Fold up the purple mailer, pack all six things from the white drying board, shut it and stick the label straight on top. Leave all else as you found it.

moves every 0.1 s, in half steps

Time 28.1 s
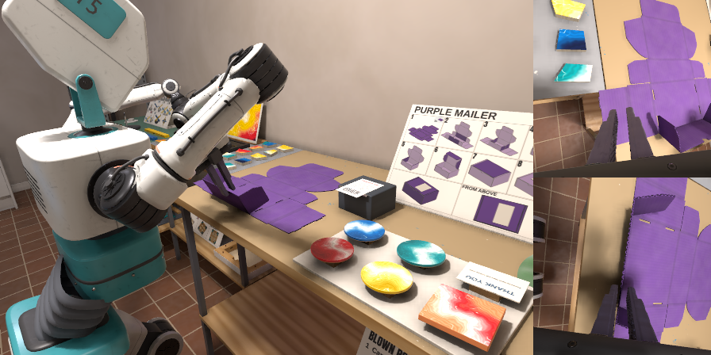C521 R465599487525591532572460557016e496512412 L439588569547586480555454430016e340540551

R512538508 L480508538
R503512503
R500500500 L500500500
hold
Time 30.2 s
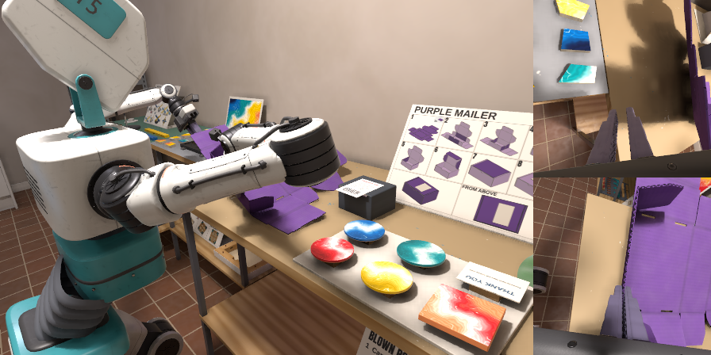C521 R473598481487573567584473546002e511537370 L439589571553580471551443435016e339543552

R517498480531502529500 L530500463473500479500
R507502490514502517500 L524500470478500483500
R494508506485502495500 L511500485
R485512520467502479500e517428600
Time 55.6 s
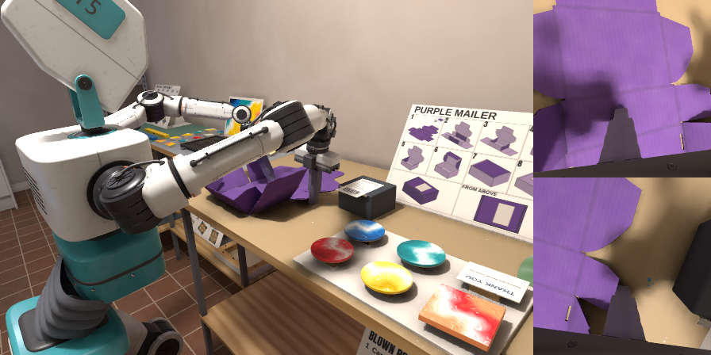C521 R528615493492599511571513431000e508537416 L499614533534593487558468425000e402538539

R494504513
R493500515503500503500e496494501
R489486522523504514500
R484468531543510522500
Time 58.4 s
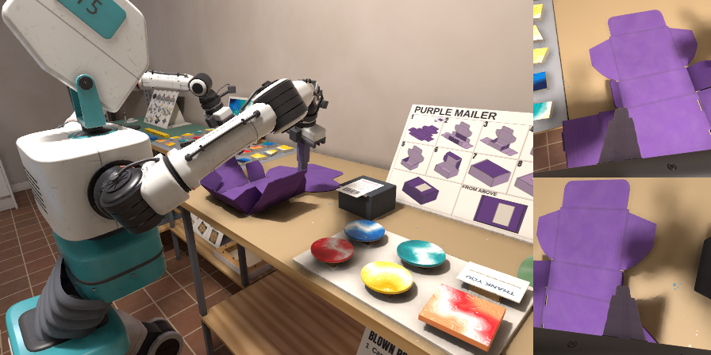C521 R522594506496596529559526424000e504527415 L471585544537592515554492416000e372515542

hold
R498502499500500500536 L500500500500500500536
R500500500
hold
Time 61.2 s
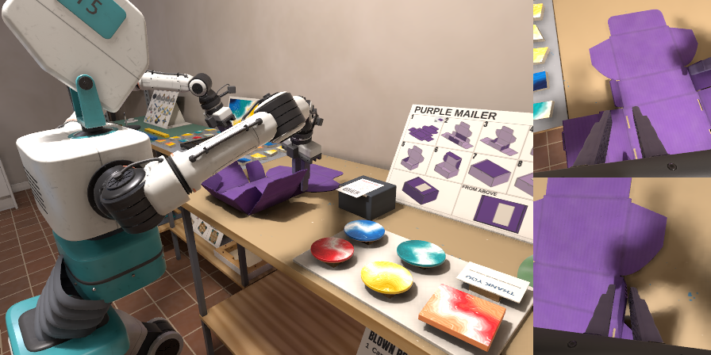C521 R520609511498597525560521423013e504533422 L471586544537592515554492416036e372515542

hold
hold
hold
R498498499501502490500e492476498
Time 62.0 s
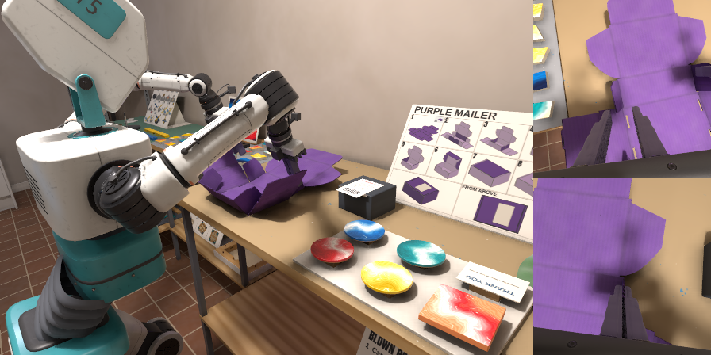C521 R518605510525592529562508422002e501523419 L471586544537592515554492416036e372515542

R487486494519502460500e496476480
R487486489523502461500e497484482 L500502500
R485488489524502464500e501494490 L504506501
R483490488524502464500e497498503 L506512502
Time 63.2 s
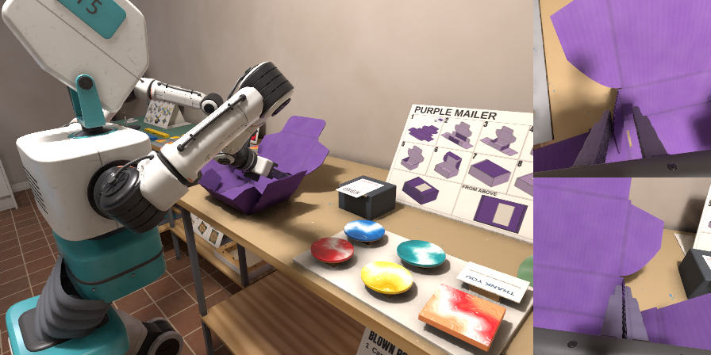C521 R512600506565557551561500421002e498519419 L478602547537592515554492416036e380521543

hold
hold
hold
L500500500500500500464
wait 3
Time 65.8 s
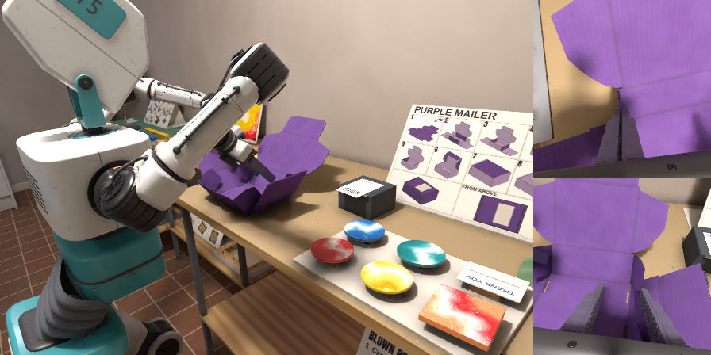C521 R491592497548575545562507422059e496511410 L477602547537592515554492416002e380521543

R448492486487494536500
R448492486489494536500 L500500500
R448492486489494536500
R450492486487494536500
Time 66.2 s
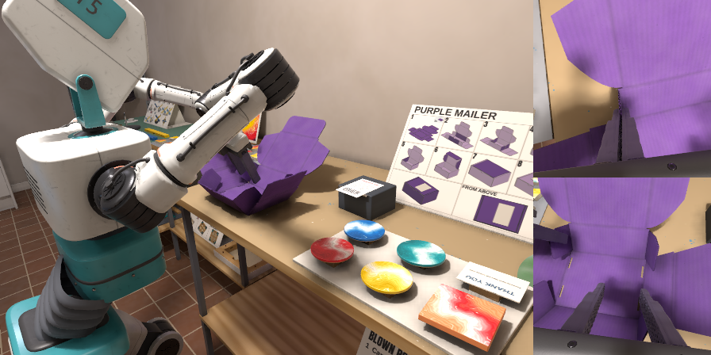C521 R480590494524589539563517424059e500513404 L477602547537592515554492416002e380521543

R450492486487494534500
R445492481487496534500
R436494476487496536500e513516493
R429502465491496529500e507508490 L500500500
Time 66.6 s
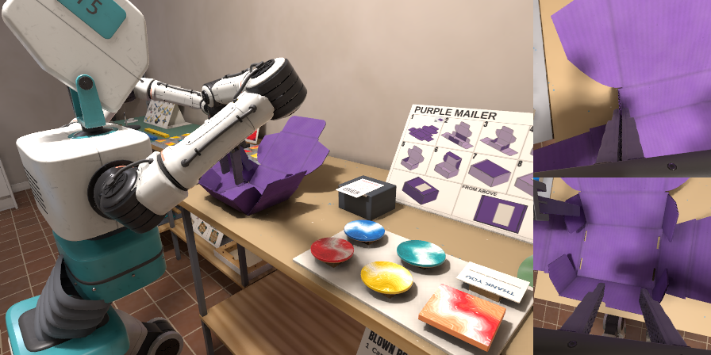C521 R466588489498595531560526424059e503517403 L477602547537592515554492416002e380521543

R421516450495496517500e502500488 L498500499503500497500e494504505
R431534451498498508500 L495500496509498492500e486502506
R458554468 L492500493517494486500e480498504
R485562487 L490500491525492481500e477498505
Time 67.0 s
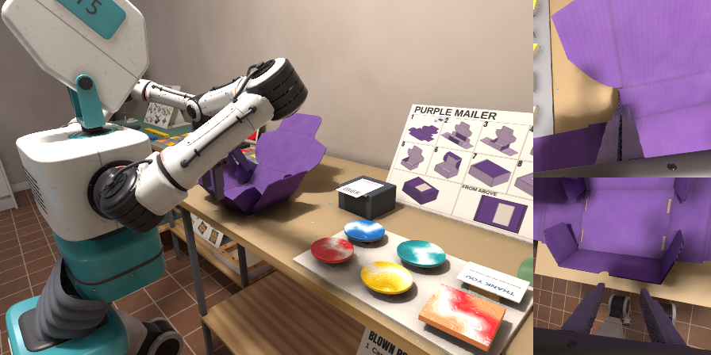C521 R454597480493595529559527424059e503517402 L476602546543587524557495418002e377521544

R504558501 L491500489526492477500e481502507
R522538517 L489502488524494478500e486514512
R537512530 L490502491522496477500e489522513
R547496536 L490502493520498477500
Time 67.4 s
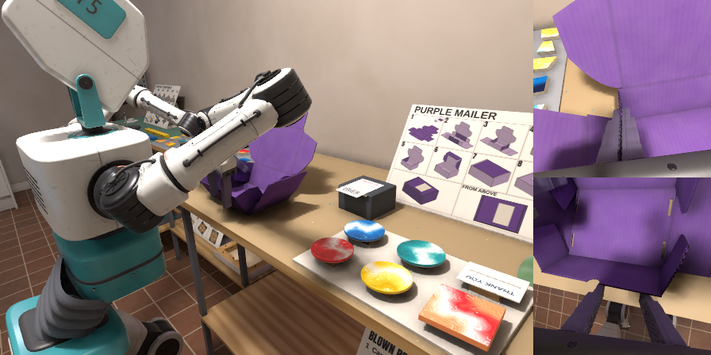C521 R460603485492595529559528424060e505521404 L473602544556572541560499420002e374524546

R549492536 L490502493517498478500
R538494531 L492504491517498480500
L494504492516500482500
R505498506 L492504491514500483500
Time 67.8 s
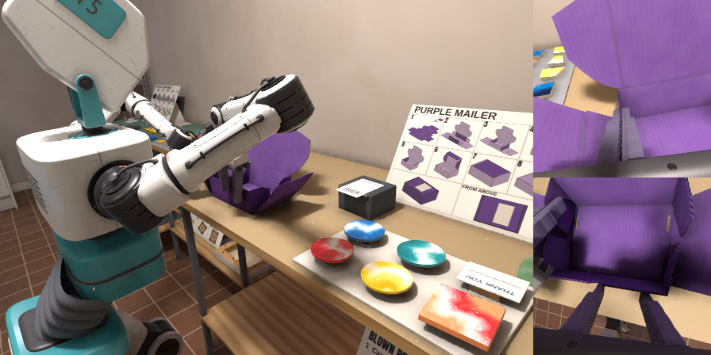C521 R466602490492595529559528424059e506524405 L472603542565557549561499421002e374529548

L492504493513500485500
L494504494515500486500e511540512
L494504494516498484500e512548514
L495502496511498487500e513534506
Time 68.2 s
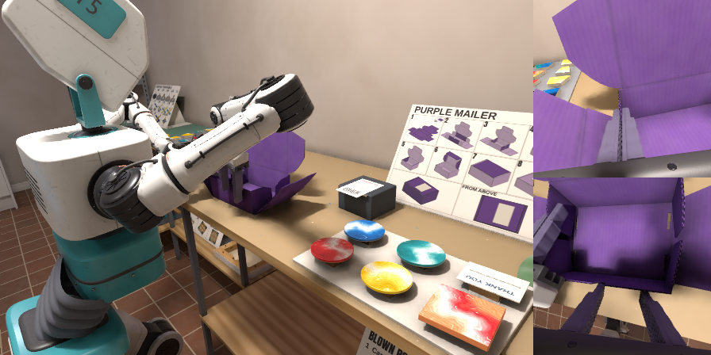C521 R466602490493595529559528424059e506524405 L470603541570545555562500421003e376537551

L497504497
R502500501 L499508497503500497500
L499508497
hold
R507492477504496501500
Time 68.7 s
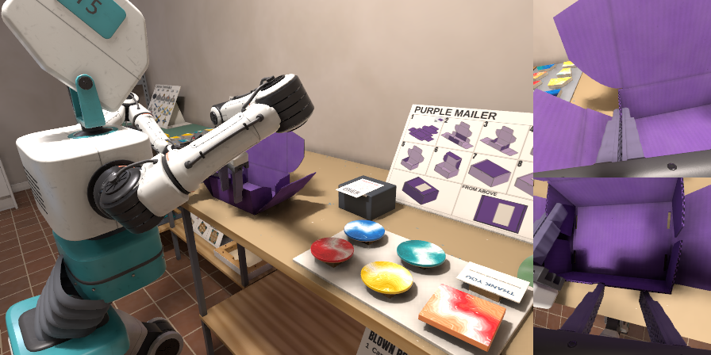C521 R466602490493595529559528424060e506524405 L470602541571544556562500421002e376538551

R518476435507488504500
R536470406513488506500
R555474406516494509500e513544338
R570480411516500509500
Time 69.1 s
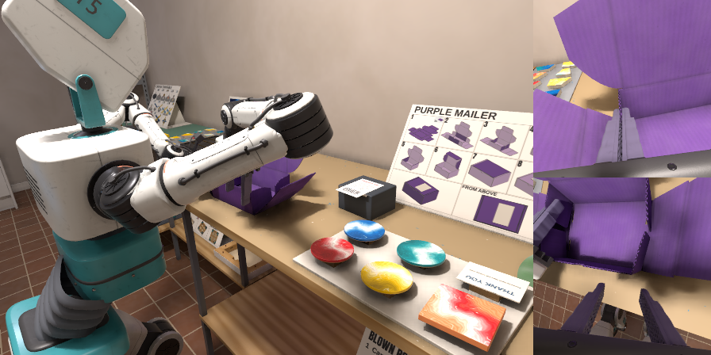C521 R474597473487592538563537432059e510531377 L470602540571543555561500421002e376538551

R581484416516502509500
R587488423514502509500
R592492428514502509500
R598494436514502509500
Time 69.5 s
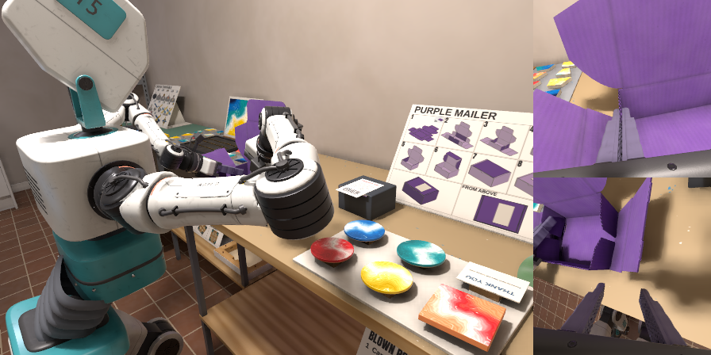C521 R493593455481585550559550437059e504547348 L470602540571543555561500421002e376538551

R602498442514504509500
R602502469512504508500
R595506511511502506500e510490516
R586512548507502504500e533478548
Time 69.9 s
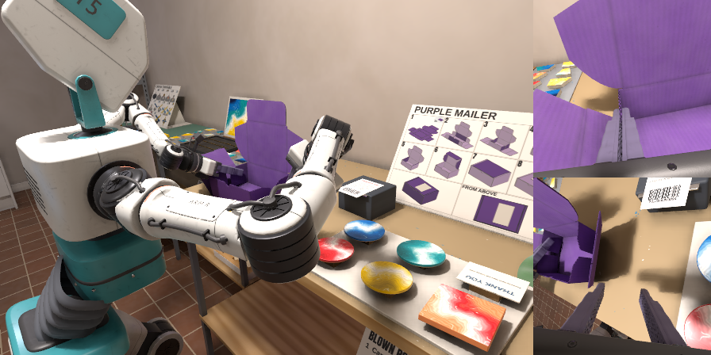C521 R515594449477578559554560442059e500552341 L470602540571543555562500421002e376538551

R578512571508504502500e542478568
R569516580508504502500e541482576
R564514583508502502500e536486578
R537508577509502505500
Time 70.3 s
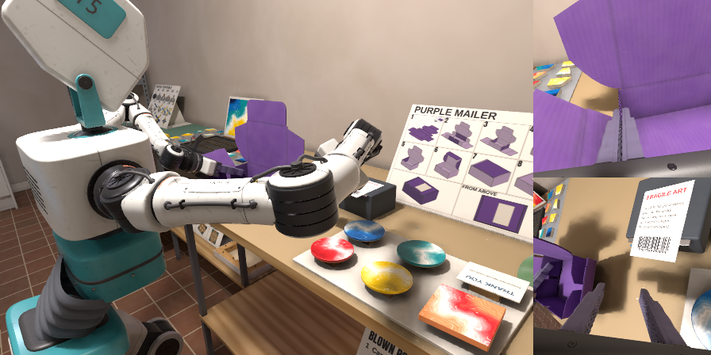C521 R531596465475573563552565444059e509548358 L470603540571544555562500421002e376538551

R494500567510502507500
R466494561519510506500
R456492561531522501500
R458494554531530495500
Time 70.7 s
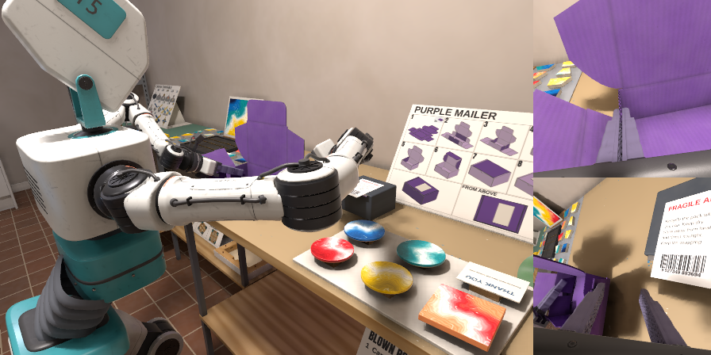C521 R526596479478562575545575451059e511550360 L470603540571544555562500421002e376538551

R465494546519528485500e489486476
R468494540511526478500e493450502
R458488546509518484500e500448521
R445486556507506498500e510466543
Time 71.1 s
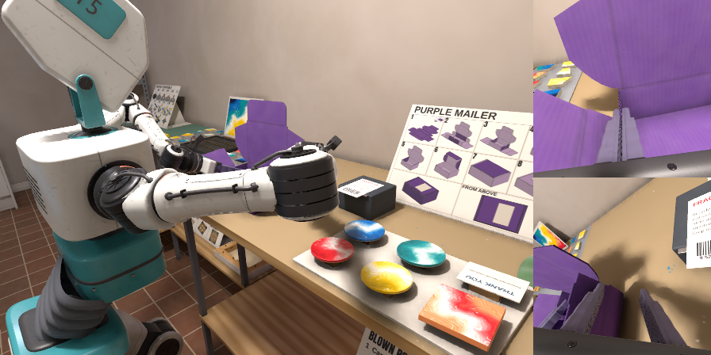C521 R518594489501554584545575451059e509543359 L470603540571543555562500421002e376538551

R441490561503500503500e514474555
R443492562500500500500e515484559
R453496550492502491500
R463502539485502481500
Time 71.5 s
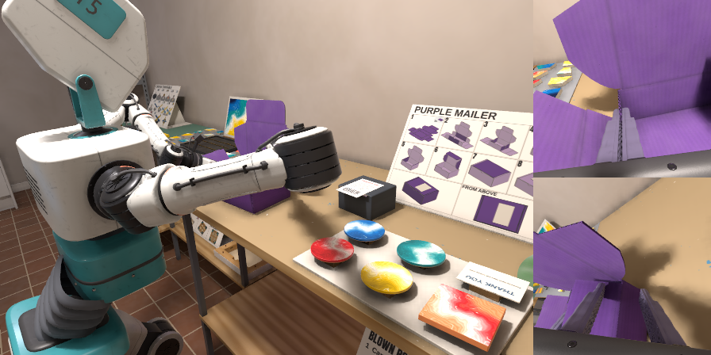C521 R508592500501554584545575451059e512538372 L470603541571543555562499422003e376538551

R473506525478504470500
R484512516473508464500
R491512510471508459500e484448583
R491514508471506457500e476448589
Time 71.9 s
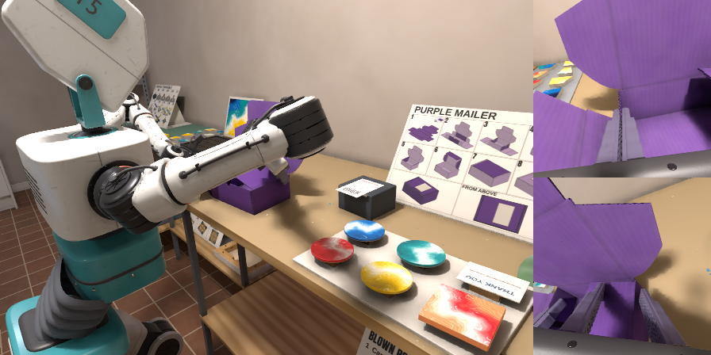C521 R503594505523567571559548436060e511529389 L470603541570544556562500422002e376538551

R492524506476506457500e473462592
R492540504480506456500e473480599
R495556503484504457500e475502601
R495566503487504460500e475518601
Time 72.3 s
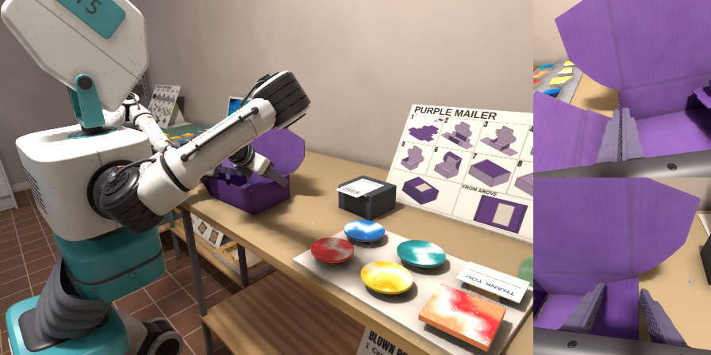C521 R502600506551563559567514427060e504523411 L470603540570543556563500422002e377538551

R497558503491500474500e482524572
R497530501
R498512499498498499500
R498508499
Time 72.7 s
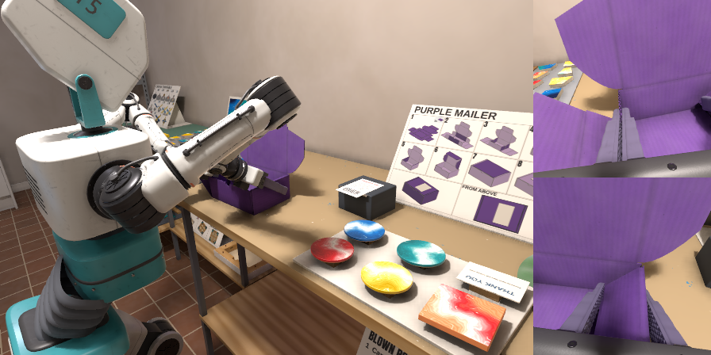C521 R501606506559558557568503426060e502526420 L469603540571543556562500422002e376538551

R498508499497500501490
R501512496496500505490
R504516489494500506490
R507518483491500508500
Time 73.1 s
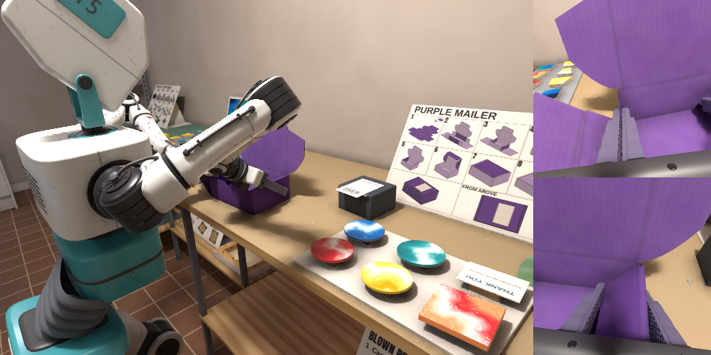C521 R501607506558560556568503427060e502526419 L470603540571543556562500422002e376538551

R512518481490500505500
R512518483490500505460
R514516481490502505460
R498496506503500499460 L500500500500500500500
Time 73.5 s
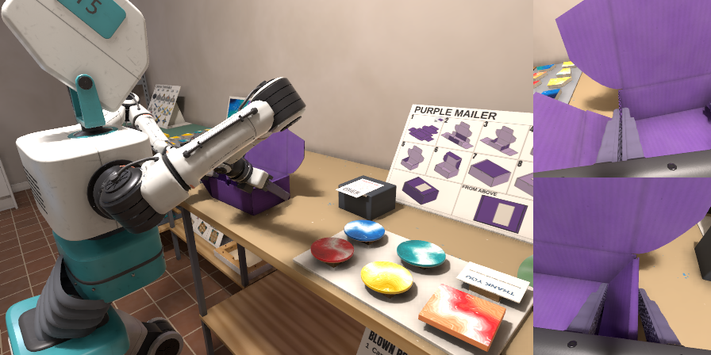C521 R503610502555566552568501426051e504526416 L470603540571543555562499421002e376538551

hold
R496494505503500497471
R494496505
hold
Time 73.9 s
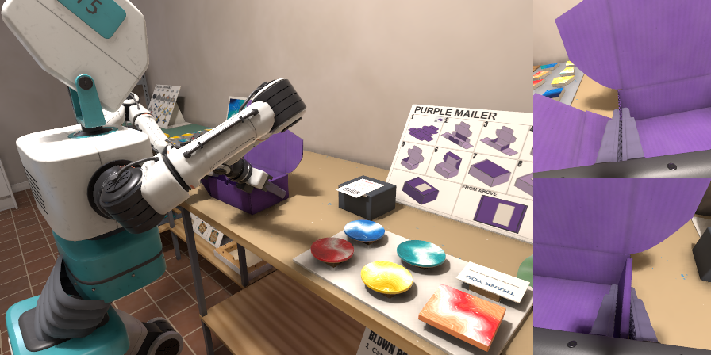C521 R503609502557563553567502426016e504527416 L469603541570543557564500423002e376538551

hold
R497504503495496503500
R497510501492496506500
R496512501494496506500
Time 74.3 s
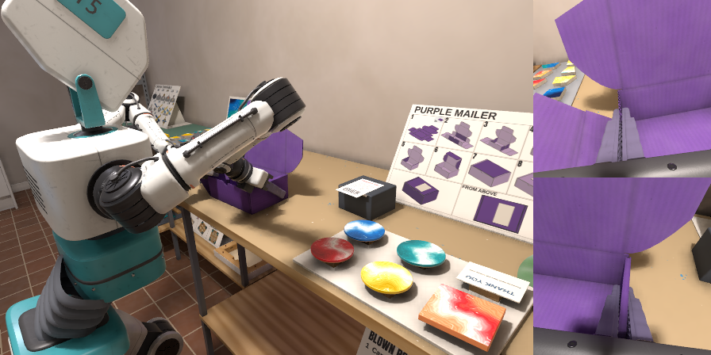C521 R504610502556565551568500426009e504526416 L469603541569544558564500423003e377538551

hold
hold
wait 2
R498510506502498501500
R500510506505498497500e500508508
